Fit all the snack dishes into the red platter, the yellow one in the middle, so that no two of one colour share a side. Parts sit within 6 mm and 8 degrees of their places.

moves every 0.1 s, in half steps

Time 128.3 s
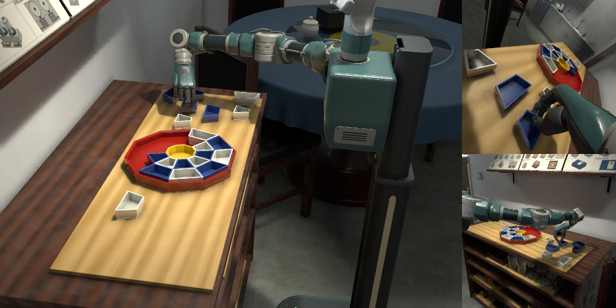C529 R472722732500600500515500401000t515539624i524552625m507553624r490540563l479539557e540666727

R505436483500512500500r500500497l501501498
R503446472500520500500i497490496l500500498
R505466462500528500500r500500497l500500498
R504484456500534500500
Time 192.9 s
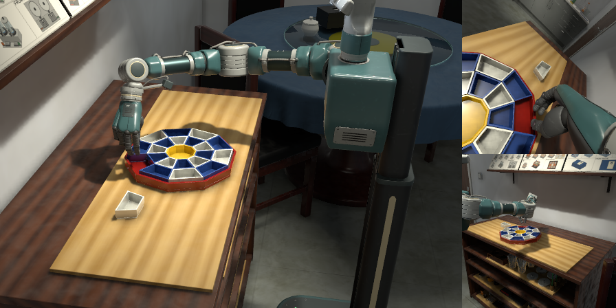C529 R439713634502599513490513401014t515532625i524561625m506561626r490540564l479539558e509664689

R499498461498538502500
R501498460496536501500e501496504
R501500462496536501500
R499498461498538502500
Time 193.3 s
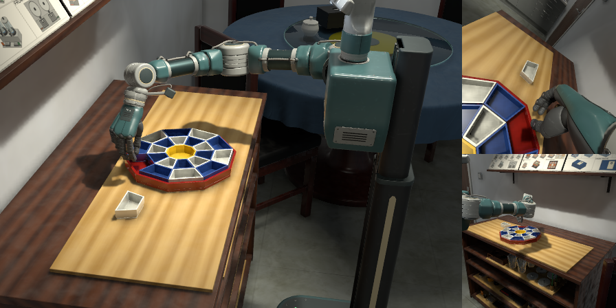C529 R438714625505599510460511409014t515532625i524561625m507561626r490540566l479539559e510664690

R499498459498538502500
R499498459498536502500
R501498462497536504500
R501498462497538504500
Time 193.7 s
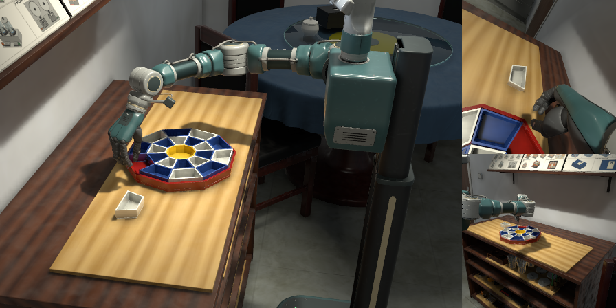C529 R438713617506600507439510421014t515532625i524561625m507561626r490540566l479539559e509662688

R499500461498538502500e493488482
R499500461498538502500e492488478
R499498461497538504500e489486473
R501498462497536504500
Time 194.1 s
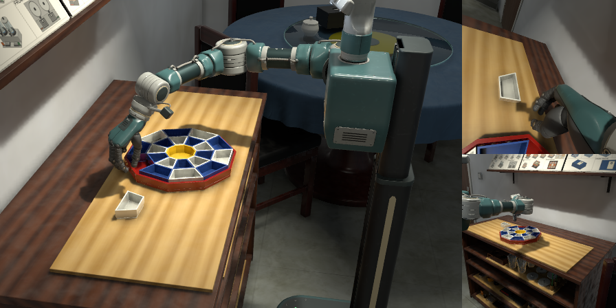C529 R437713608506600503418507444014t515532625i524561625m507561626r490540566l479539559e507659684

R501500460500536502500
R501498462500538502500
R501500460499538504500
R501500460499538504500
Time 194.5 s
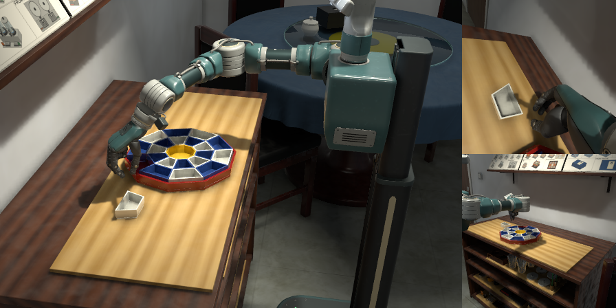C529 R437713600504600501405505468014t515532625i524561625m507561626r490540566l479539559e505658677

R499500459499538504500
R499500461500536502500
R501508462500536502500
R501516462499536504500
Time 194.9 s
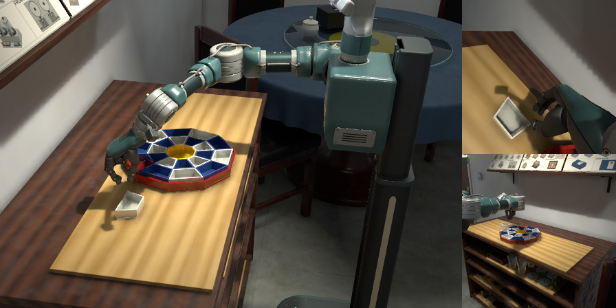C529 R436714592503600500400503495014t515532625i524561625m507561626r490540566l479539559e504658665

R501524464501534504500
R502528470502528502500e503530440
R502522480500520502500e504528458
R502516488500512502500e504518476
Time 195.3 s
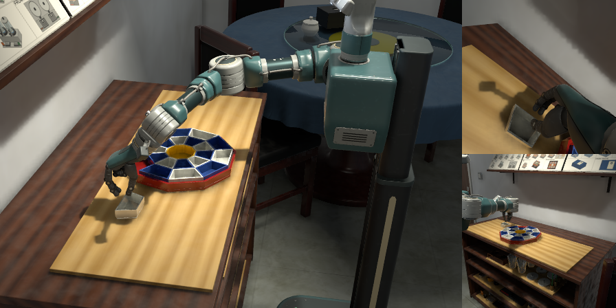C529 R436719586501600500401501516014t515532625i524561625m507561626r490540566l479539559e504663654

R501506496500506500500
R502502498500502500500
R502498500
hold
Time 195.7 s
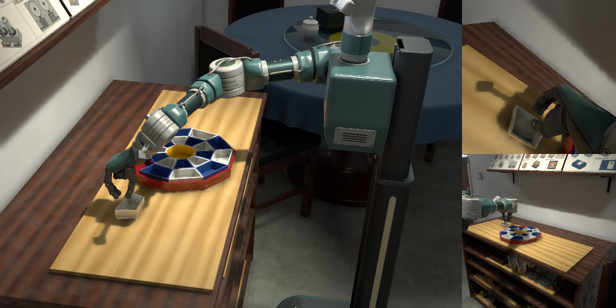C529 R436720585501600500402501519014t515532625i524561625m507561626r490540566l479539559e504664652

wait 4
R502498502
hold
hold
hold
R502504500
